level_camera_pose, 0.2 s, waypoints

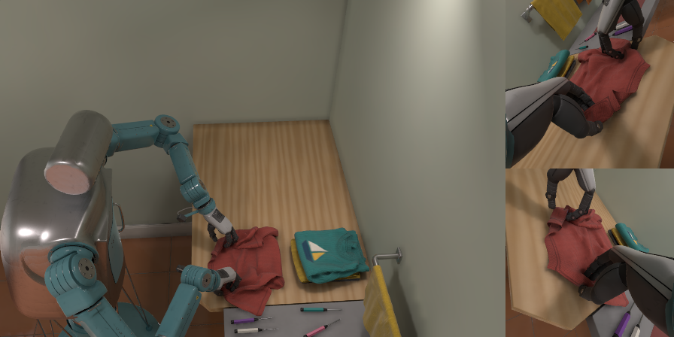R -68 1436 886, 0 100 1, 76 -1 65, 21, tips 16 32 122, 21 66 124, 4 70 124. L -85 1419 1067, -1 100 0, -91 -1 42, 30, tips 15 -24 124, 21 -68 125, 4 -70 125. Base. Camera 2220, 1 71 71, 100 -2 0
R483859471500600501576499565021t500500500i500500500m500500500 L479855517499600500409499542030t500500500i500500500m500500500 B500500500

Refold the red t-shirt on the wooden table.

R483860471500600500576500565003t501511497i499492498m500495499 L479855517499600500409499542020t500496500i500503500m500503500
